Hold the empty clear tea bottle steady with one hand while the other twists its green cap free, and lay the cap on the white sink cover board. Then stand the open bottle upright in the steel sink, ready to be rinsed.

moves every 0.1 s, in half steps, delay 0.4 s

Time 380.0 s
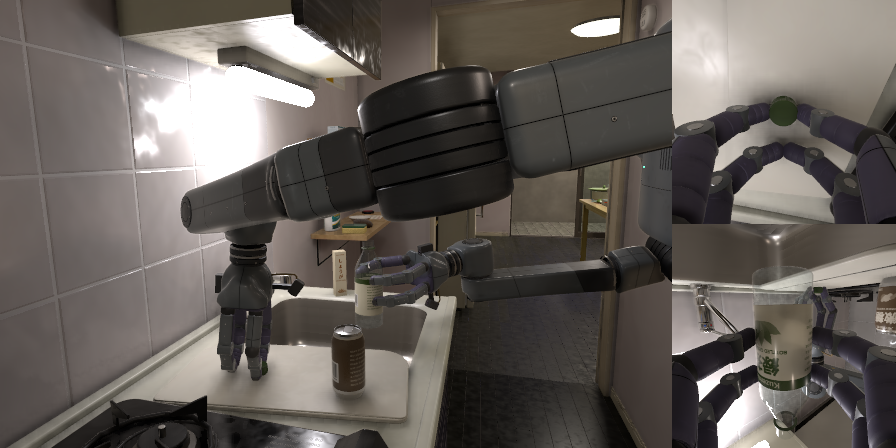C509 R520570469408513464536500407050t522466675i522535675m478534675r478466675e685559474 L463590425492600500496500400022t522520676i522478676m478492672r478508672e522502336

L500502500t500498499i500504499m500501500r500499500
L500500500t500501500i500499500m500499500r500501500
L500498500t500502500i500498500m500498500r500502500
L500488500t500503500i500497500m500496500r500504500
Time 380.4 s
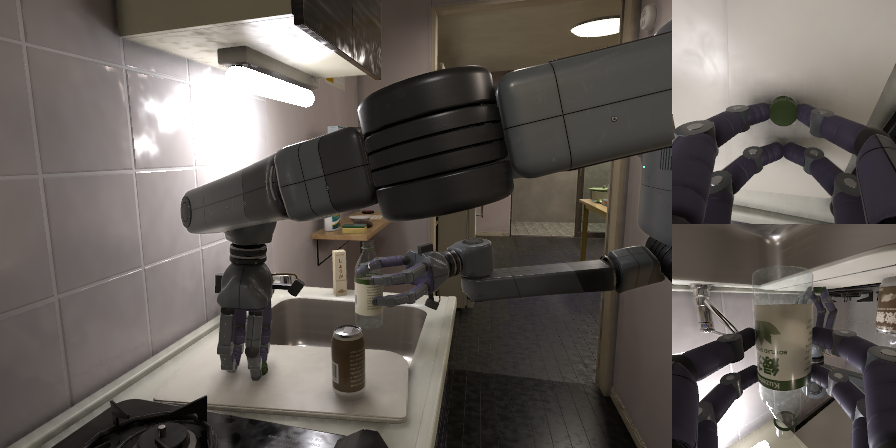C509 R520570469408513464536500407050t522466675i522535675m478534675r478466675e685559474 L463590425492600500496500400022t522520676i522478676m478492672r478508672e522502336

L502476499t500504500i500496500m500494501r500506501e495480498
L506454504t500507500i500493500m500486502r500514502e494472496
L509434509500502500500t500505500i500496500m500486503r500514503
L522422519500506500500i500499500m500488503r500512503
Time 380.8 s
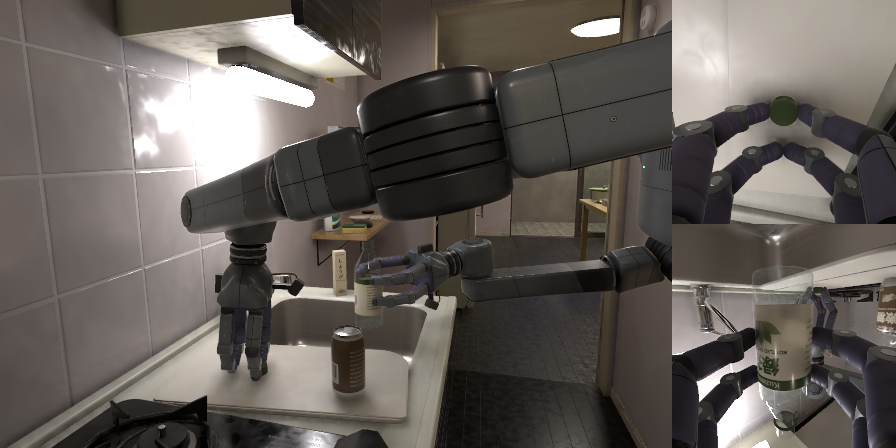C509 R520570469408513464536500407050t522466675i522535675m478534675r478466675e685559474 L463589425492600500496500400026t522522676i522476676m478491672r478509672e522502336

L533418529500508500500m500493502r500507502
L541420539499510498500r500504501
L548424544499512498500
L551426545500514500500m500499500
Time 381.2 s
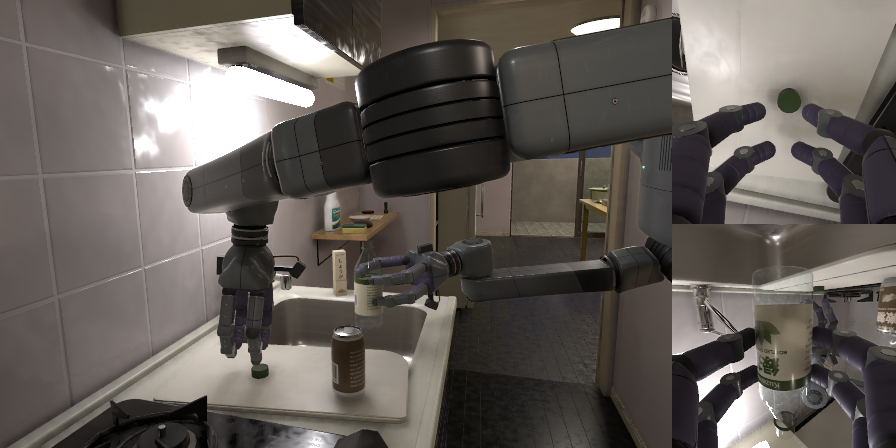C509 R520570469408513464536500407050t522466675i522535675m478534675r478466675e685559474 L464578426492600501495500400038t522529676i522471676m478477674r478522675e521495334

L551428545500514500500m500499500
L552430547499512498500
L552432549499512498500
L556438552500514500500
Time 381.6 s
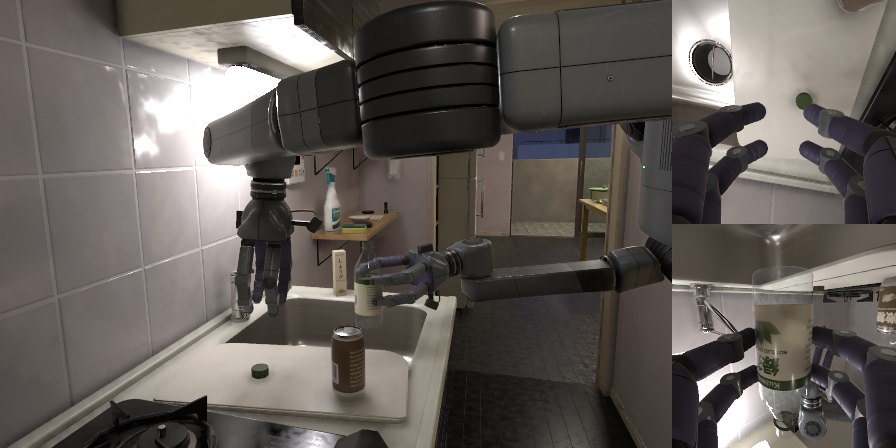C509 R520570469408513464536500407050t522466675i522535675m478534675r478466675e685559474 L474560435492600502486500401037t522529676i522472676m478473676r478527676e520488337

L561446554500516500500
L567460558500516500500
L570472563500518500500
L571486567499518498500
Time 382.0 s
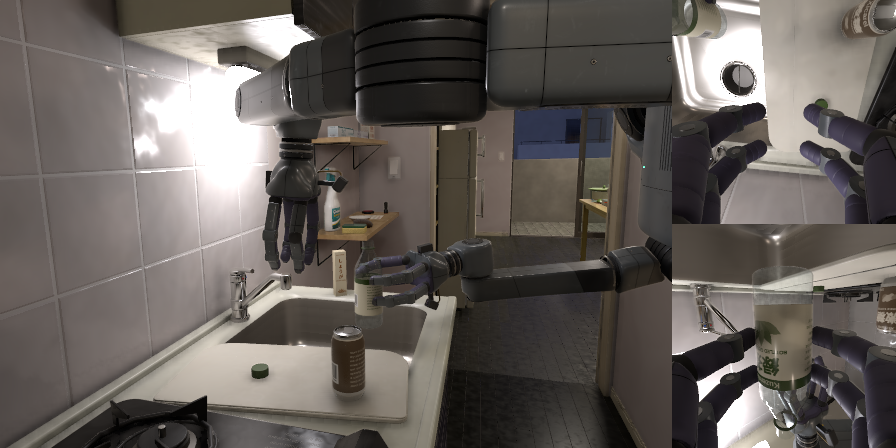C509 R520570469408513464536500407050t522466675i522535675m478534675r478466675e685559474 L486545446492600502476500403037t522529676i522472676m478472676r478528676e520482343

L570498565499518498500
L565512559500516500500
L553522546501514502500
Rt499507499i501487497m501486496r501513497 L531530526
